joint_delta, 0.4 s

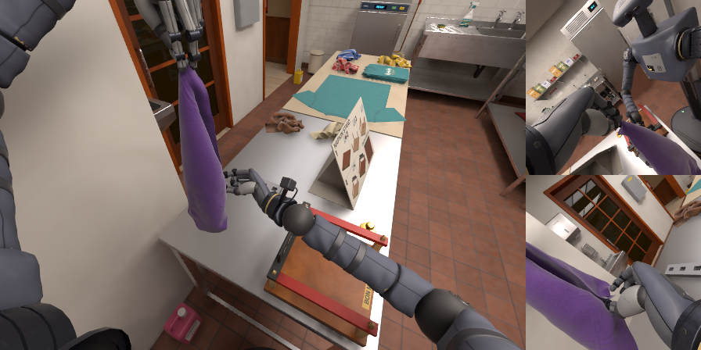R joints 42 12 -69 95 16 -12 116, 479 220 283, -19 98 -4, 98 19 0, 8, tips 15 30 125, 15 63 126, 6 44 74, -10 40 66, -22 39 60. L joints 115 49 -83 69 156 -107 -66, 457 230 583, -13 -29 -95, 39 87 -32, 0, tips 13 -41 125, 24 -48 125, 6 -51 126, -10 -43 56, -22 -42 51. Torso joints 800. Base. Head 14 45. Camera 129 20 694, 69 17 -71, 24 -97 0

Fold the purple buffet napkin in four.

Rt500500500i500500500m500500500r500500500l500500500 Lt504487496i498505498m499507497r500500500l500500500 B500500500
